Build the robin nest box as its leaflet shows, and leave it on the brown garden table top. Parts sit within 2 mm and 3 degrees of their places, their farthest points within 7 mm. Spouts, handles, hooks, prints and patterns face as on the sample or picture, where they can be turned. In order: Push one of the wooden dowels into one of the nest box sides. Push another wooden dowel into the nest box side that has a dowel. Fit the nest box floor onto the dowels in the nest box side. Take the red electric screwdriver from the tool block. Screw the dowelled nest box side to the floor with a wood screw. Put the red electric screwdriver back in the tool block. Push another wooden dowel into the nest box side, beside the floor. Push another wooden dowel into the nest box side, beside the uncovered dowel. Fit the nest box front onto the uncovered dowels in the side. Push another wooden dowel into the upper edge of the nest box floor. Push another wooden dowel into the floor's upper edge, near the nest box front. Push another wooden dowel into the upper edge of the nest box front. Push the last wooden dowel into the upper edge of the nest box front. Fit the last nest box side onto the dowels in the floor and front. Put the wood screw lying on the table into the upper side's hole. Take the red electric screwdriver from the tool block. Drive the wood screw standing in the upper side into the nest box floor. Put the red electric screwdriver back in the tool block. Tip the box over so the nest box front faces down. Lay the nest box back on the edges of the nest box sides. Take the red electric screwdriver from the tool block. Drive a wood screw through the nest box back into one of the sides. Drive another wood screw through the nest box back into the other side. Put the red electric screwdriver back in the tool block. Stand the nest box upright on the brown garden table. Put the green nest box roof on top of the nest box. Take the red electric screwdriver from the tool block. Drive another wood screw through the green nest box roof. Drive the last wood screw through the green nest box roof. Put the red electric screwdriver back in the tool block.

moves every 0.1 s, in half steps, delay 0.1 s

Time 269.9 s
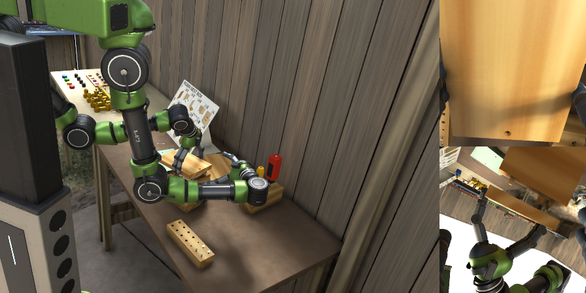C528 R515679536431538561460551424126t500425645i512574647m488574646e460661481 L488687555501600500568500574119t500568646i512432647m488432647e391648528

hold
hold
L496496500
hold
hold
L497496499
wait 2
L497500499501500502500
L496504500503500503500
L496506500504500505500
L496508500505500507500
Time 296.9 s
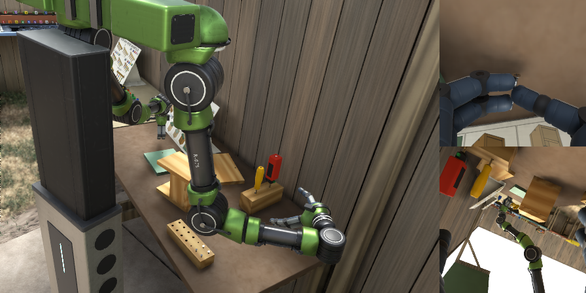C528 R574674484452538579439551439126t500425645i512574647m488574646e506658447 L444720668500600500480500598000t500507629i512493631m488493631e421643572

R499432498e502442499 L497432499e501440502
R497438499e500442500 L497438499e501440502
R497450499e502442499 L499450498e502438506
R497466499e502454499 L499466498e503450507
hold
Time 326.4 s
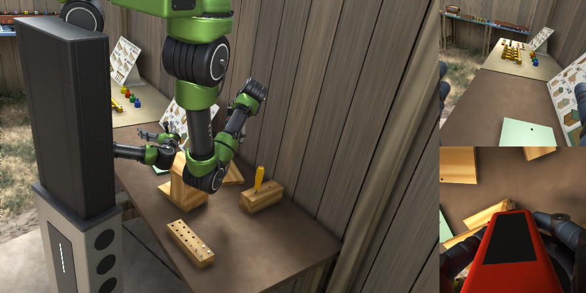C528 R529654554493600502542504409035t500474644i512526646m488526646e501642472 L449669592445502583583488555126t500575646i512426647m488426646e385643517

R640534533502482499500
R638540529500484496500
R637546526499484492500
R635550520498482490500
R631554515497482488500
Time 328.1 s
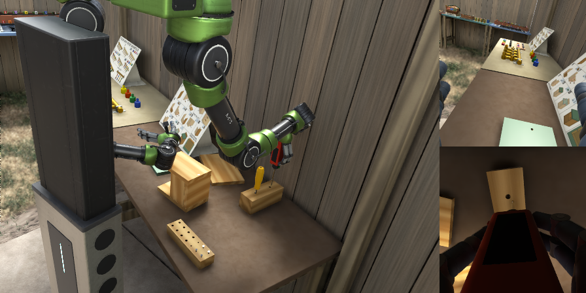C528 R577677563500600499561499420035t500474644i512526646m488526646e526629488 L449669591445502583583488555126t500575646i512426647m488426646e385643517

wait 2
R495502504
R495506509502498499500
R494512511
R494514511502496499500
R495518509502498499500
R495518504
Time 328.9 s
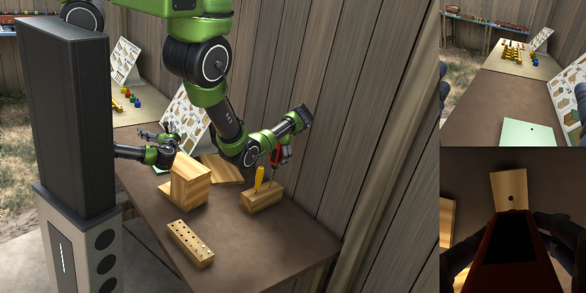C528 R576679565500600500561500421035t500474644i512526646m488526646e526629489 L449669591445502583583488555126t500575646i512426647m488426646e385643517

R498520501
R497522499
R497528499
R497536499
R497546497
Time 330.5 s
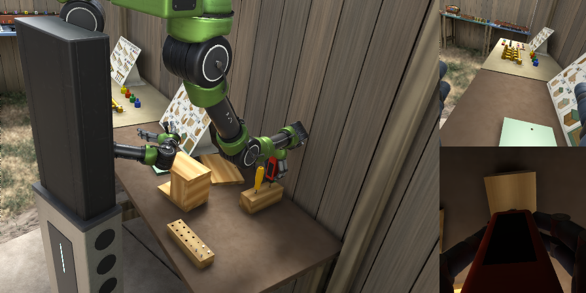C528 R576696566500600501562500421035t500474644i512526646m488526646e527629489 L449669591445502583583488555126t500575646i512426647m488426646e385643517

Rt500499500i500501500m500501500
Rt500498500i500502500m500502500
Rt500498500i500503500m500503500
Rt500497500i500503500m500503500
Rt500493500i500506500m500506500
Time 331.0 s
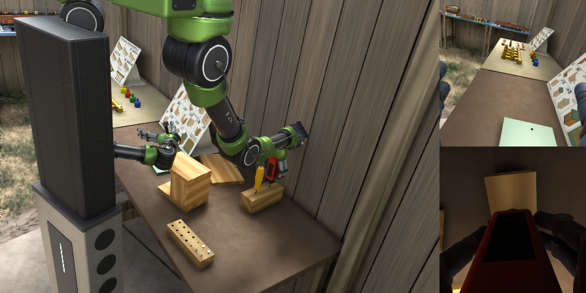C528 R576696566500600501562500421041t500471645i512529646m488530646e527629490 L449669591445502583583488555126t500575646i512426647m488426646e385643517

hold
Ri500504500
hold
hold
Rt500499501
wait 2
R497478497 L479492502498494494500t500491500i500509500m500509500
R499454498 L459488505494490490500t500488500i500512500m500512500
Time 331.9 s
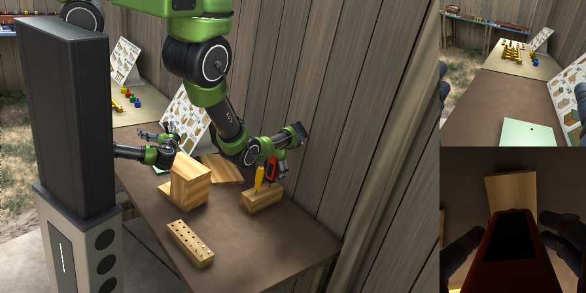C528 R576696566500600500562500421054t500463646i512535646m488535646e527629490 L449669591445502583583488555126t500575646i512426647m488426646e385643517

R499418498 L436482508489484483500t500489500i500511500m500511500
R499392498 L430482508486484482500t500490499i500510499m500511499
R497374499 L444484505490488485500t500489500i500511500m500511500
R497368497 L467490502494492491500t500489500i500511500m500512500
R489376487500500496500 Lt500488500i500512500m500512500
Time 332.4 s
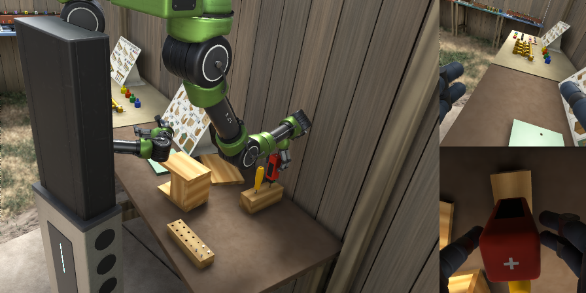C528 R576682565501600501562500421054t500463646i512535646m488535646e526629489 L439667593439512578577484562096t500558646i512444647m488445646e379642514

R476392473500498489500 Lt500489500i500511500m500512500
R459416445502498478500 Lt500489500i500511500m500512500
R448434422507500469500 Lt500489500i500512500m500512500
R449458404510500464500 Lt500488500i500512500m500512500
R464476398513498463500 Lt500488500i500512500m500512500
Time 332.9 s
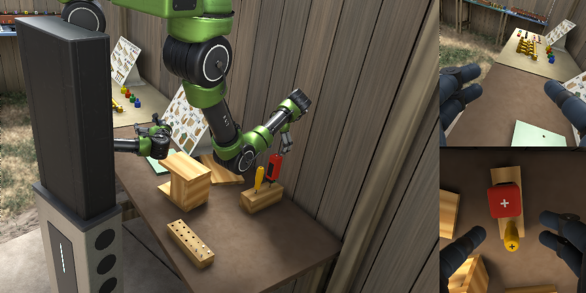C528 R572662559510600502562496422054t500463646i512535646m488535646e521634484 L438666593438514577575484564061t500540646i512461647m488463647e379642513

R492506402512494465500 Lt500495499i500504499m500504499
R522532410510488470500 Lt500481494i500515496m500515496
R549562423507482480500 Lt500496499i500503499m500502499
R567580435504476488500 Lt500483495i500513497m500513497
R568582448500476496500 Lt500505503i500498502m500497502
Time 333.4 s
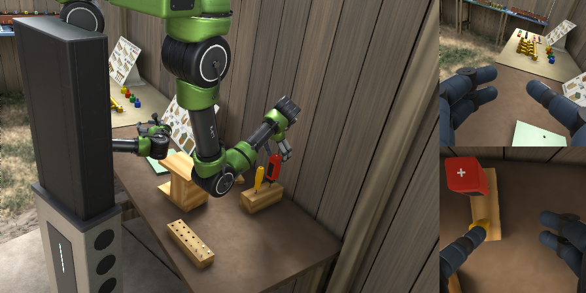C528 R571663542530595512564489424054t500463646i512535646m488535646e508642468 L438666593438514577575484564027t500522643i512477645m488478644e379642513

R557574460500476500500 Li500497502m500496502
R537548473 Lt500509503
R518526486501490502500
hold
hold
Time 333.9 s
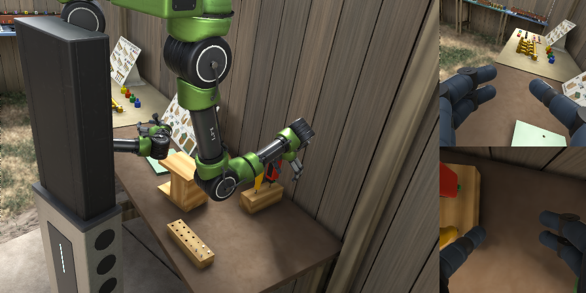C528 R582676535530594516574489433054t500463646i512535646m488535646e510642465 L438666593438514577575484564034t500526645i512475647m488475646e379642513

hold
hold
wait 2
B500505495
B500514486
B501525474
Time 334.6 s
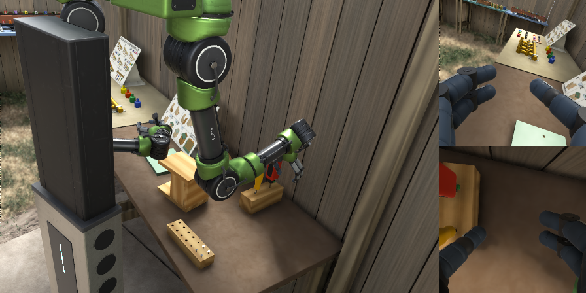C528 R582676534529594517574489433054t500463646i512535646m488535646e510642466 L438666593438513577576484563034t500527645i512475647m488475646e379642514

B501536464
B502545455
B502553447
B503559440
R499500498 B504563434
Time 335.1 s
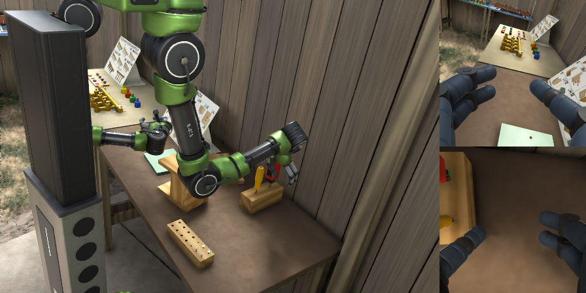C528 R575676527531594513564489424054t500463646i512535646m488535646e494642468 L440666604449514585583484553034t500527645i512475647m488475646e371642533

B505566431
B505568429
B504568430
B504566431
B504563435
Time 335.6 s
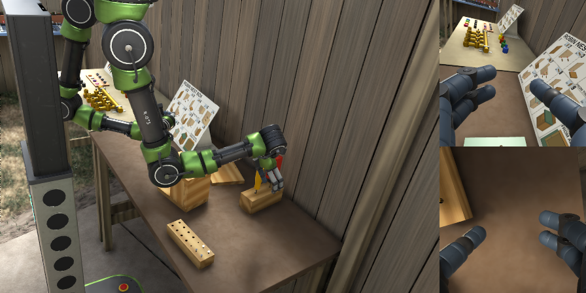C528 R561676515533594505544489411054t500463646i512535646m488535646e469642478 L449666623471514595594484531034t500527645i512475647m488475646e365642572

B504558440
B503552447
B502543455
B501534465
R500500494 B501524475
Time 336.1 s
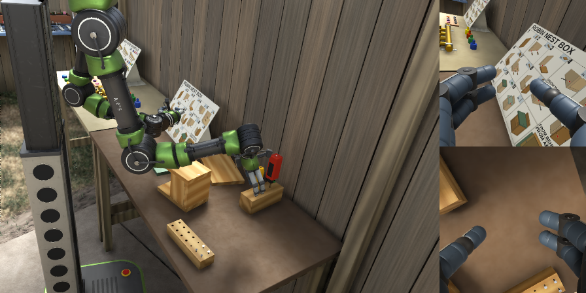C528 R547676510534594497525488404054t500463646i512535646m488535646e449642492 L460667638491514599598484511034t500527645i512475647m488475646e367642604

B500514486
hold
hold
hold
hold
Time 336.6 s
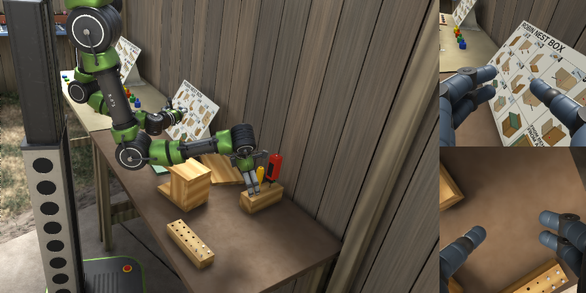C528 R544676508533594496520489403054t500463646i512535646m488535646e445642495 L463666641496514599598484506034t500527645i512475647m488475646e368642612

hold
hold
hold
hold
hold
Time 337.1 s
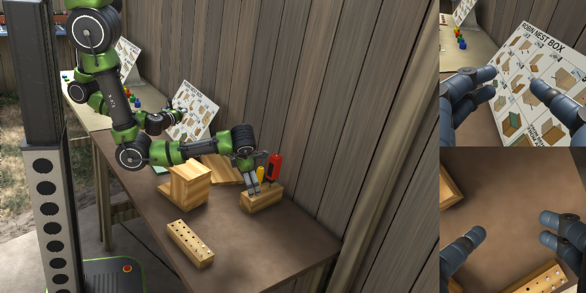C528 R544676508533594496520489403054t500463646i512535646m488535646e445642495 L463666641496514599598484506034t500527645i512475647m488475646e368642612

hold
R497502499 L497502499
R498514501e502516499 L498514501e502516499
R498532501e500534500 L498534501e502534499
R498552501e500550500 L498552501e502550499
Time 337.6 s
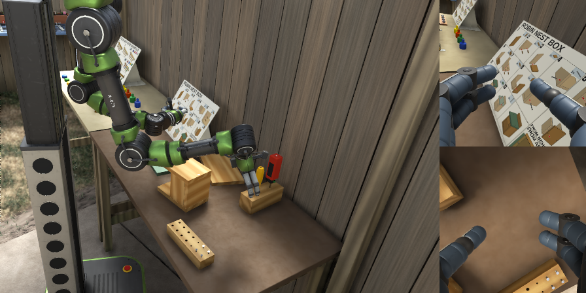C528 R544677508533594496520489403054t500463646i512535646m488535646e445642495 L463667640496514599598484506034t500527645i512475647m488475646e368642612

R498566501e498558501 L498566501e504558499
R498568501e498560501 L497568499e502560499
R497564499e500560500 L497566499e502560499
R497554499e502560499 L497556499e500560500
R497540499e504556500 L498542501e498556501
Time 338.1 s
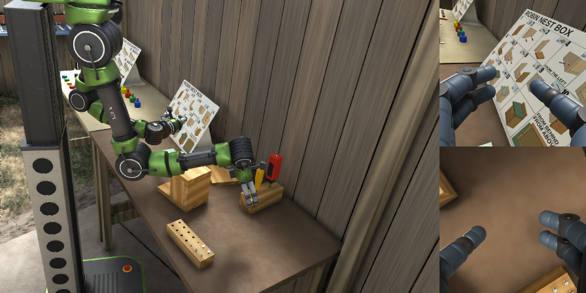C528 R544688508533594496520489403054t500463646i512535646m488535646e445653495 L463678640496514599598484506034t500527645i512475647m488475646e369652612

hold
R498510501
hold
hold
hold
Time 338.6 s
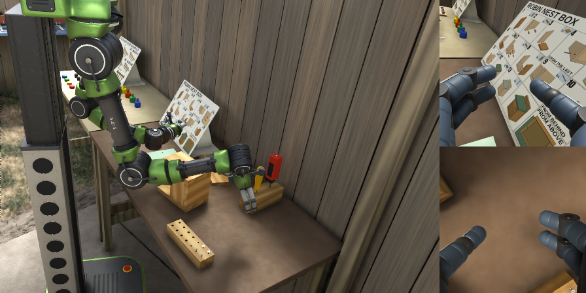C528 R544694508533594496520489403054t500463646i512535646m488535646e445660495 L463684640496514599598484506034t500527645i512475647m488475646e368659612

hold
L506496489492492497500
L516494476483484494500
L526496462470472490500
L529502454460464490500
L527510453450458492500
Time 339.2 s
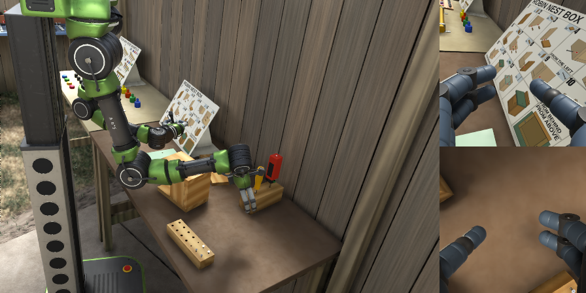C528 R544694508533594496520489403054t500463646i512535646m488535646e445660495 L465683638490520597597482514034t500527645i512475647m488475646e373661610

L522518453444454494500
L515526457440454496500
L512530459438454496500
L511534461438456496500
L510534464437456499500
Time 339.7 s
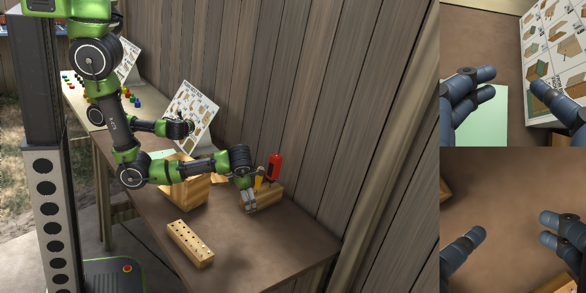C528 R544694508533594496520489403054t500463646i512535646m488535646e445660495 L469688629466553578588488546034t500527645i512475647m488475646e390663604

L510534466437456499500
L511532468437456499500
L511528468437456499500
L512524470438456496500
L512520471438456496500
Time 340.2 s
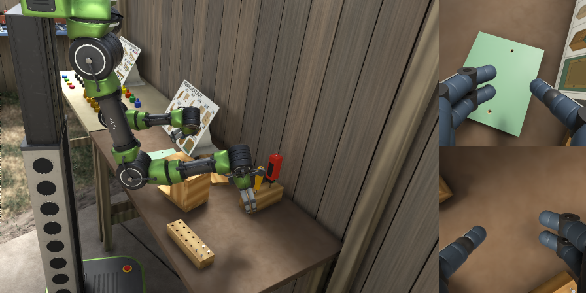C528 R544694508533594496520489403054t500463646i512535646m488535646e445660495 L471695621450578538570511570034t500527645i512475647m488475646e402663602

L511518472438456496500
L513514473438456496500
L513510473438456496500
L518506476438456494500
L521504477438458494500
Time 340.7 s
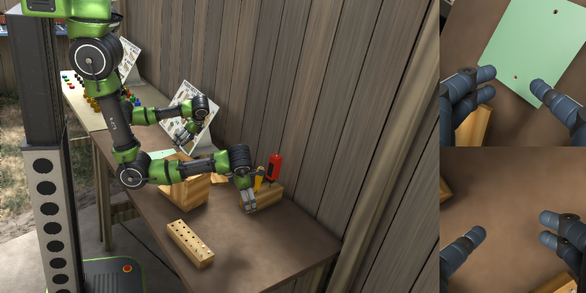C528 R544694508533594496520489403054t500463646i512535646m488535646e445660495 L474699615448585488549540578034t500527645i512475647m488475646e409662604

L524500478439456492500
L523498476440456494500
L519494473438456494500
L518490469437456497500
L515486466436458501500
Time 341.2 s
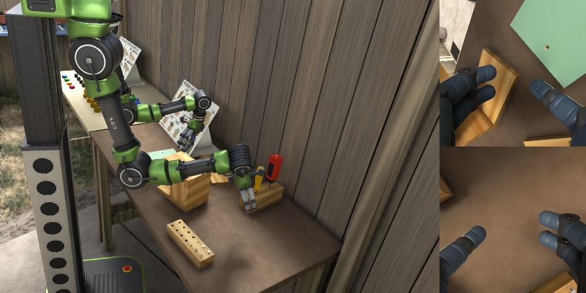C528 R544694508533594496520489403054t500463646i512535646m488535646e445660495 L479700609462573443530568567034t500527645i512475647m488475646e412661608

L511484463438458505500
L511482457436460508500
L511484453436460508500
L514486447435460510500
L514490443438460511500
